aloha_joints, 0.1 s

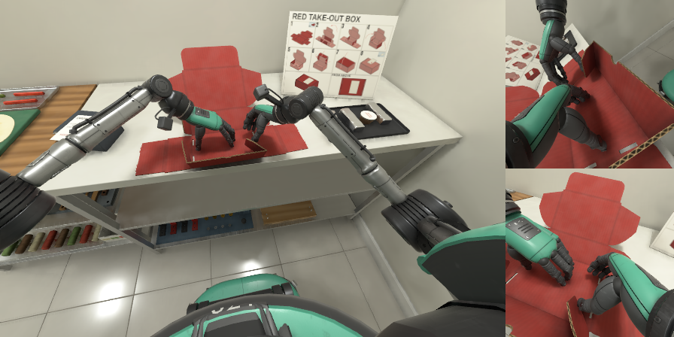R joints 38 34 -30 106 44 -68 44, 556 -92 48, -1 47 -88, 100 4 1, 58, tips 15 11 124, 21 84 125, 4 85 125, -12 85 122, -27 84 111. L joints 71 25 -64 72 93 -70 -53, 554 24 16, 1 -2 -100, -2 100 -2, 94, tips 15 8 124, 21 -101 125, 4 -101 125, -12 -102 122, -28 -101 104. Torso joints 244. Base. Head -11 46. Camera 131 -15 429, 59 -13 -79, -18 -98 2
[1.239, 0.442, -1.117, 1.252, 1.623, -1.228, -0.930, 0.98, 0.015, 0.008, 0.124, 0.021, -0.101, 0.125, 0.004, -0.101, 0.125, -0.012, -0.102, 0.122, -0.028, -0.101, 0.104, 0.661, 0.589, -0.523, 1.857, 0.773, -1.183, 0.772, 0.61, 0.015, 0.011, 0.124, 0.021, 0.084, 0.125, 0.004, 0.085, 0.125, -0.012, 0.085, 0.122, -0.027, 0.084, 0.111, 0.244, 0.000, 0.000, 0.000, -0.185, 0.797]

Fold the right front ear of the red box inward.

[1.239, 0.434, -1.125, 1.239, 1.616, -1.230, -0.931, 0.98, 0.016, 0.007, 0.125, 0.021, -0.101, 0.125, 0.004, -0.103, 0.126, -0.012, -0.102, 0.122, -0.028, -0.101, 0.104, 0.628, 0.584, -0.538, 1.910, 0.730, -1.190, 0.818, 0.61, 0.016, 0.011, 0.124, 0.021, 0.084, 0.125, 0.004, 0.084, 0.126, -0.012, 0.085, 0.122, -0.028, 0.087, 0.110, 0.244, 0.000, 0.000, 0.000, -0.188, 0.797]
